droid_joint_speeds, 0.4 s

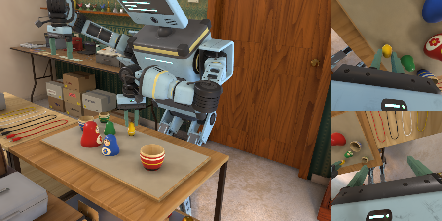R joints 154 48 -100 93 -66 105 -134, 496 -291 307, 0 0 -100, 0 -100 0, 110. L joints 108 28 -79 111 82 -99 132, 448 87 67, 0 1 -100, 78 -63 0, 26. Torso joints 377. Base. Camera 1261 864 551, -75 -56 -35, -61 80 3

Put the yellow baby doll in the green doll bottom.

[0.00, 0.00, 0.00, 0.00, 0.00, 0.00, 0.00, 0.00, 0.03, -0.06, 0.02, -0.03, 0.03, -0.03, 0.01, 0.92, 0.000, 0.000, 0.000, 0.000]
